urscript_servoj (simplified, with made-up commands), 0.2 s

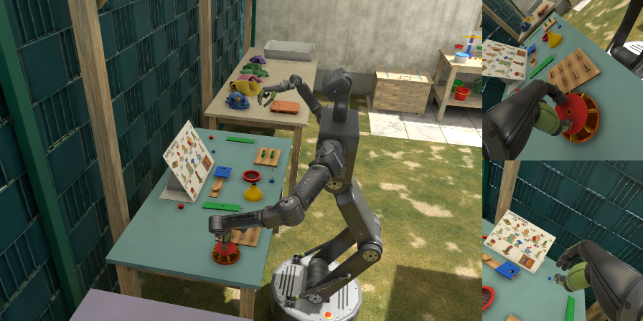R joints 5 57 39 114 81 -78 2, 432 -423 372, 38 27 -89, 90 12 42, 12, tips 15 33 124, 24 60 126, 6 61 125, -10 40 66, -21 39 60. L joints 57 67 -77 69 125 -70 -99, 427 413 64, -1 0 -100, -9 100 0, 35, tips 15 -22 124, 24 -72 125, 6 -72 125, -10 -40 66, -21 -39 60. Torso joints 464. Base. Camera 93 1681 1282, 18 -84 -52, -97 -22 2
right: servoj([0.0818, 0.9921, 0.6821, 1.9915, 1.4193, -1.3584, 0.0349])
right: rq_move(223)
right: set_thumb([0.015, 0.033, 0.124])
right: set_index([0.024, 0.060, 0.126])
right: set_middle([0.006, 0.061, 0.125])
right: set_ring([-0.010, 0.040, 0.066])
right: set_little([-0.021, 0.039, 0.060])
left: servoj([0.9915, 1.1733, -1.3498, 1.2010, 2.1739, -1.2162, -1.7200])
left: rq_move(163)
left: set_thumb([0.015, -0.022, 0.124])
left: set_index([0.024, -0.072, 0.125])
left: set_middle([0.006, -0.072, 0.125])
left: set_ring([-0.010, -0.040, 0.066])
left: set_little([-0.021, -0.039, 0.060])
set_torso([0.464])
set_base([0.000, 0.000, 0.0000])

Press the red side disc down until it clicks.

right: rq_move(222)
right: set_thumb([0.016, 0.034, 0.124])
right: set_index([0.024, 0.059, 0.126])
right: set_ring([-0.010, 0.040, 0.065])
left: rq_move(183)
left: set_thumb([0.015, -0.025, 0.124])
left: set_index([0.023, -0.067, 0.125])
left: set_middle([0.006, -0.068, 0.125])
set_base([0.000, 0.000, 0.0001])
